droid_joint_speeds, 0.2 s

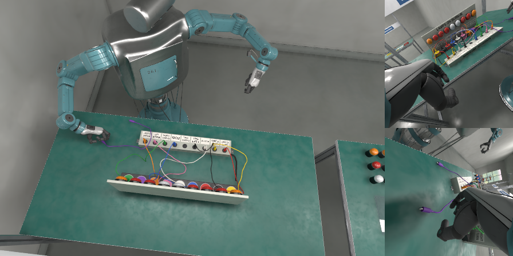R joints -42 31 43 116 90 -71 -108, 232 -432 59, 39 -11 -91, 25 97 0, 23, tips 17 21 106, 16 73 108, 7 44 74. L joints -7 66 18 104 100 -76 -30, 371 401 189, -17 -20 -97, -77 64 0, 10, tips 18 -29 106, 18 -65 107, 6 -44 74. Torso joints 353. Base. Camera 867 -257 1293, -35 23 -91, 49 87 3

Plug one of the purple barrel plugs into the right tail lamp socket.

[0.05, 0.08, -0.05, -0.01, -0.01, -0.03, 0.11, 0.77, 0.000, 0.011, 0.000, 0.004, -0.012, 0.000, 0.000, 0.000, 0.000, 0.00, 0.00, 0.00, 0.00, 0.00, 0.00, 0.00, 0.90, 0.000, 0.000, 0.000, 0.000, 0.000, 0.000, 0.000, 0.000, 0.000, 0.000, 0.000, 0.000, 0.00]
